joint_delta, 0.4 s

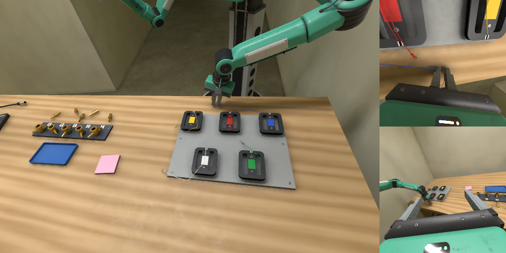R joints 25 29 8 114 -85 77 -26, 575 -232 405, 40 90 -16, 90 -42 -15, 110. L joints 57 58 -86 103 -108 60 -112, 525 294 20, 7 -19 -98, 37 -91 20, 11. Torso joints 716. Camera 1005 723 586, -40 -55 -74, -71 70 -13

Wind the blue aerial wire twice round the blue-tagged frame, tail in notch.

L506453504482487518543499
